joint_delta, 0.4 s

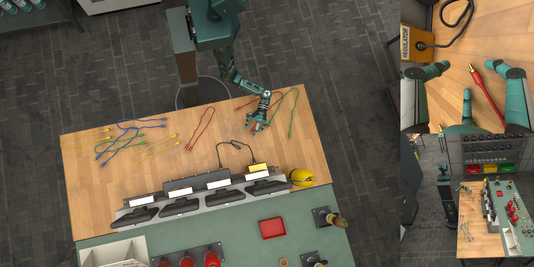R joints 41 8 86 -84 -77 -94, 240 -414 32, -32 -63 -70, 33 62 -71, 78, tips 0 -46 152, 41 23 154, -42 24 154. Torso joints 639. Base. Camera -153 -564 1482, 3 14 -99, 98 -21 0

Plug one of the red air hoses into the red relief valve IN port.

R582493649560456392516t500500500i507504499m498501499 B500500500
